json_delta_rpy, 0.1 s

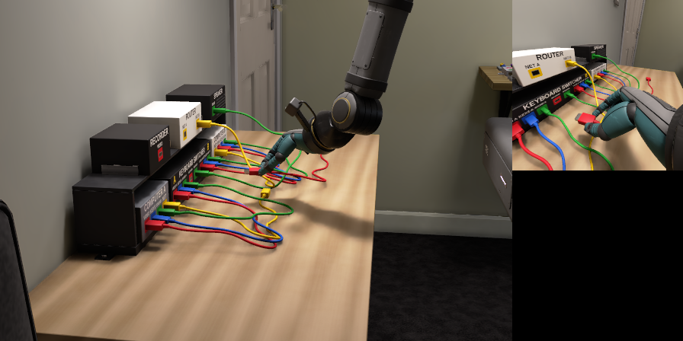R 532 -170 826, 71 12 -69, 19 -98 3, 7, tips 14 26 104, 13 53 105, 6 37 53. Base. Camera 335 1009 1165, 17 -95 -28, -98 -17 -1

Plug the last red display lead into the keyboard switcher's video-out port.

{"arm": {"position": {"x": 12.8, "y": -2.5, "z": -2.6}, "rotation": {"roll": 0.1, "pitch": -0.1, "yaw": -2.3}, "grip": 0.00, "middle": {"middle_x": 0.0, "middle_y": 1.4, "middle_z": -1.0}}}
